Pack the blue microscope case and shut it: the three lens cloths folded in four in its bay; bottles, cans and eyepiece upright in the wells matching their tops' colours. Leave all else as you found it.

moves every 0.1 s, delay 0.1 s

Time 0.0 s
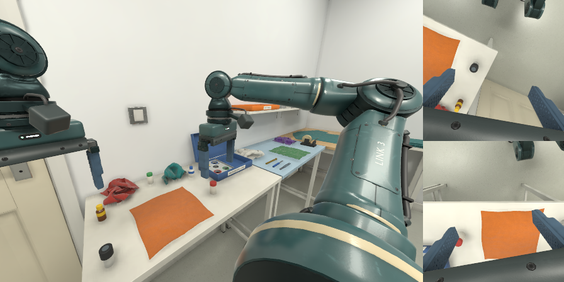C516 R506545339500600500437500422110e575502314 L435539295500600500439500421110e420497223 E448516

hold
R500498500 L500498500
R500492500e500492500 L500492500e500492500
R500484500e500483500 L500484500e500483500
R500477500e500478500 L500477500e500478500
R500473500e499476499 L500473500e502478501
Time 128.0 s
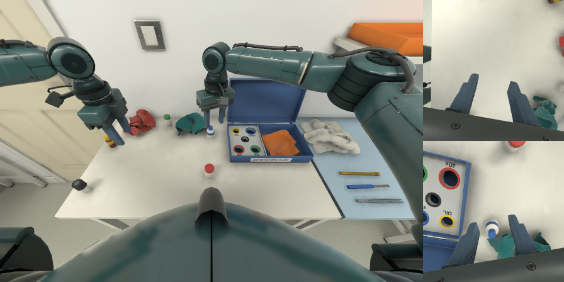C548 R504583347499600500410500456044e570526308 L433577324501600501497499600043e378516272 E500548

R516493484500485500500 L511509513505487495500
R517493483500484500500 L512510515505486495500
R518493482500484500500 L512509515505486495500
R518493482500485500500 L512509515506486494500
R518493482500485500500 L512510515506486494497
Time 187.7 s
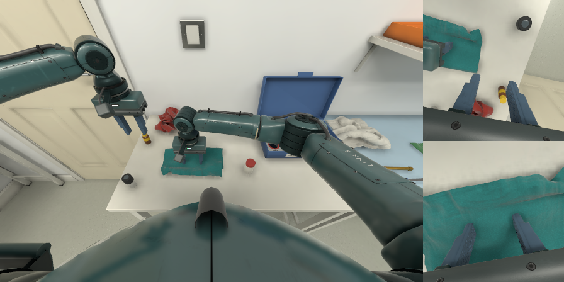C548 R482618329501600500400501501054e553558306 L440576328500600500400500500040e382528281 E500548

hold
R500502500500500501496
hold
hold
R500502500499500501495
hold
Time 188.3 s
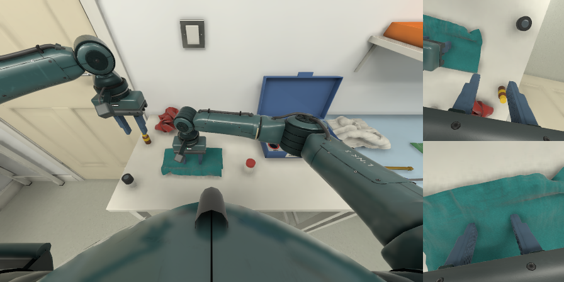C548 R482618329500600500400500500046e553558306 L440576328500600500400500500040e382528282 E500548

hold
R500502499500500500496
hold
hold
R499502500500500501496
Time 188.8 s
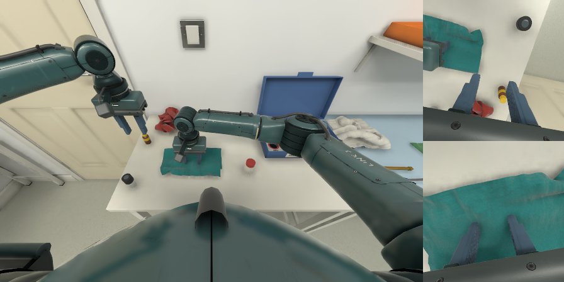C548 R482618329501600500400501500042e553558306 L440576328500600500400500500040e382528281 E500548

hold
hold
R500502500499500500496
hold
hold
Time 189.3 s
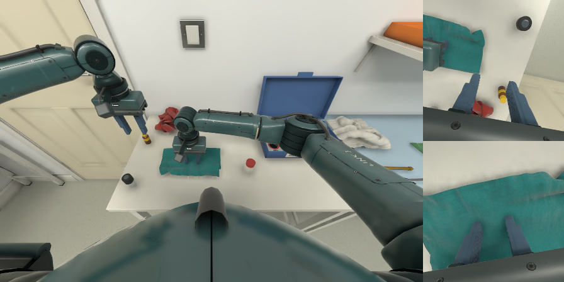C548 R482618329501600500400501500034e553558306 L440576328500600500400500500040e382528281 E500548

hold
R500502500500500501494
hold
hold
hold
R500502499500500500497
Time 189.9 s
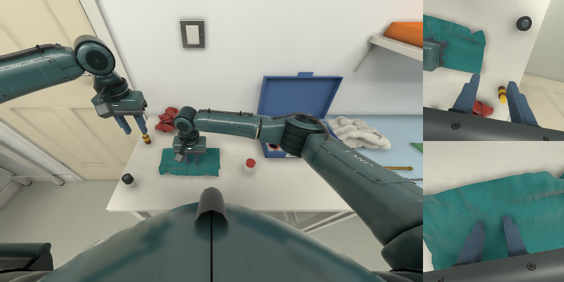C548 R482618329500600500400500500028e553558306 L440576328500600500400500500040e382528282 E500548

hold
hold
R500502500
R500502500499500501496
hold
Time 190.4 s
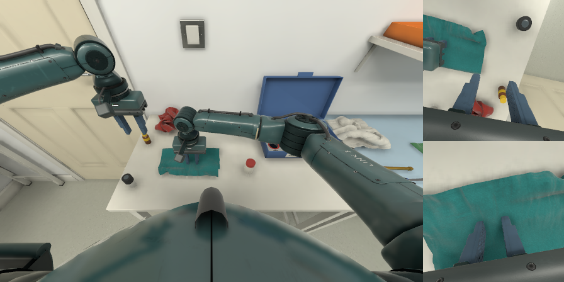C548 R482618329500600500400500500021e553558306 L440576328500600500400500500040e382528282 E500548

R500502500500500500500
hold
R500502499500500500495
hold
R500502500
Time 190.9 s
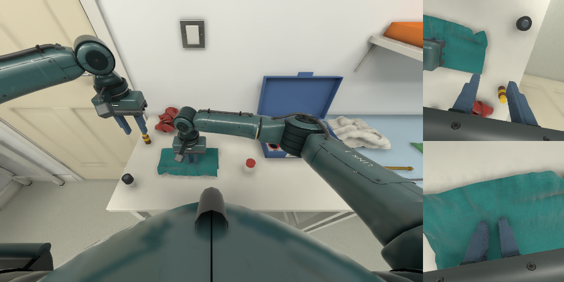C548 R482618329500600500400500500016e553558306 L440576328500600500400500500040e382528281 E500548

hold
R500502500499500500497
hold
R500502500500500501500
hold
R500502500500500500493
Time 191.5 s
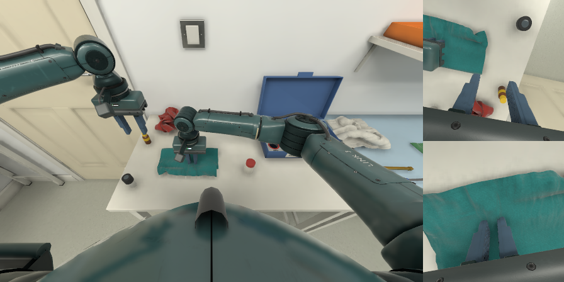C548 R482618329500600500400500500009e553558306 L440576328500600500400500500040e382528282 E500548

R500502500500500500493
hold
R500502499500500500506
Re500497501
hold
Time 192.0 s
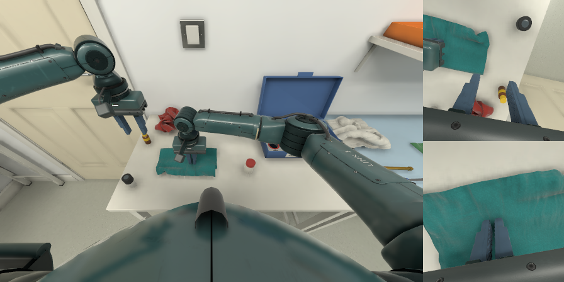C548 R481618329500600501400500500008e553557307 L440576328500600500400500500040e382528281 E500548

R500502500499500500497
hold
hold
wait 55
R500498500
R500494500500500500520
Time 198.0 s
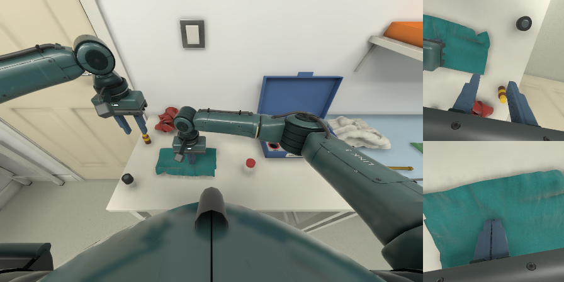C548 R481618329500600500400500500000e553557307 L440576328500600500400500500040e382528281 E500548

R498489502
R495488503500500500540
R491491503500500500532
R489495504500500499540
R488499505500500499539
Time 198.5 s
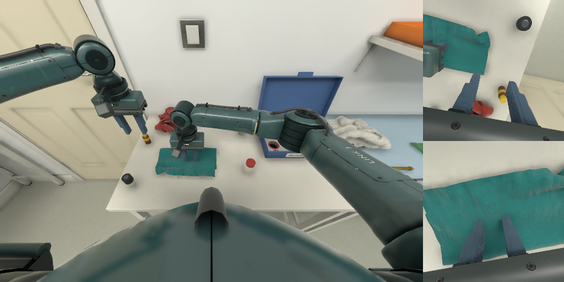C548 R479614330501600500400501500035e549554307 L440576328500600500400500500040e382528281 E500548

R489501505
R493503504
R497505502
R500507500
R500508499
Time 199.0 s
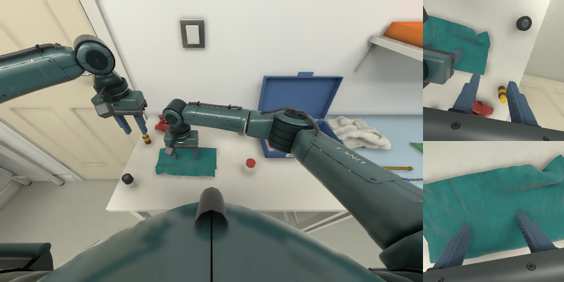C548 R475615332501600500400501500070e545555306 L440576328500600500400500500040e382528281 E500548

R500508500
R500507500
R500505500
R500503500
hold
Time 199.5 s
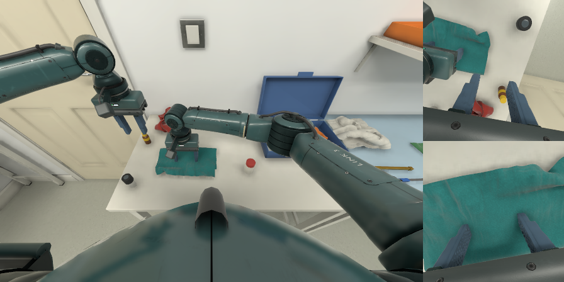C548 R475618332501600500400501500070e545556306 L440576328500600500400500500040e382528281 E500548

hold
R500502500
R500503500500500501494
hold
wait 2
R499503500500500501497
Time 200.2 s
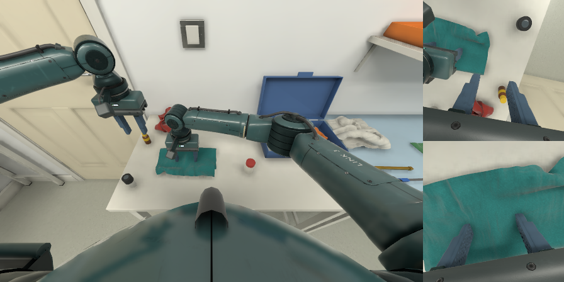C548 R475618332501600500400501500064e545556306 L440576328500600500400500500040e382528282 E500548

hold
hold
R500503500499500501495
hold
hold
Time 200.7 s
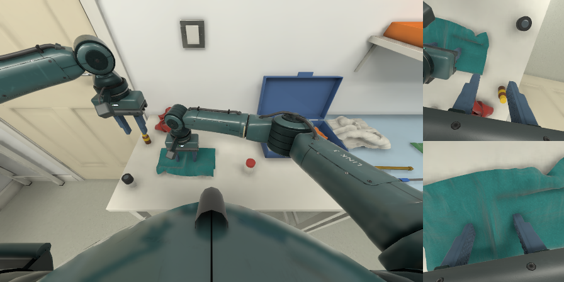C548 R475618332501600500400501500056e545556306 L440576328500600500400500500040e382528282 E500548

hold
R499503500500500501497
hold
hold
hold
R500503500499500500493
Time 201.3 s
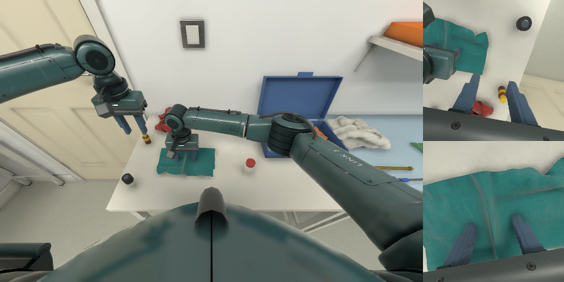C548 R475618332501600500400501500054e545556306 L440576328500600500400500500040e382528282 E500548

hold
R499502499500500501500
hold
R500502500500500501496
hold
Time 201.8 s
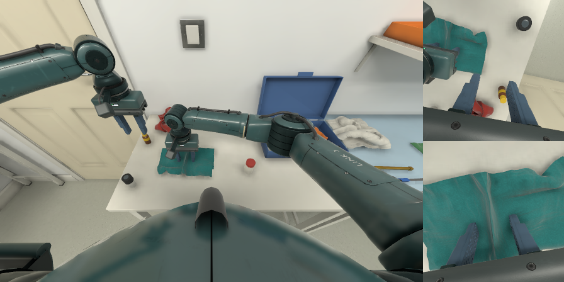C548 R475618332501600500400501500043e545556306 L440576328500600500400500500040e382528282 E500548

hold
hold
R500502500499500500494
hold
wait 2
R500502500500500501496
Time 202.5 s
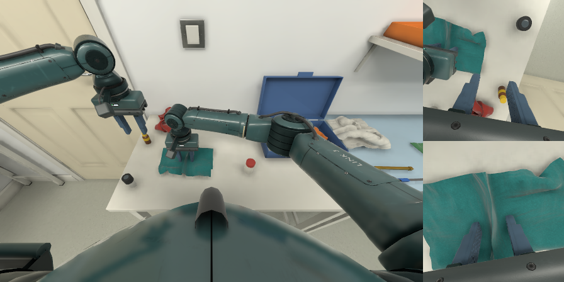C548 R475618332501600500400501500037e544556306 L440576328500600500400500500040e382528281 E500548

hold
hold
hold
R500502500500500500494
hold
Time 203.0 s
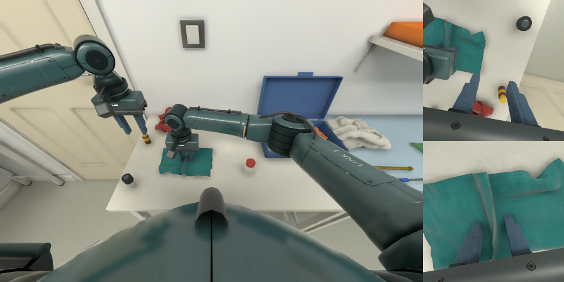C548 R475618332501600500400501500027e545557306 L440576328500600500400500500040e382528282 E500548

hold
hold
R500502500500501500495
hold
hold
hold
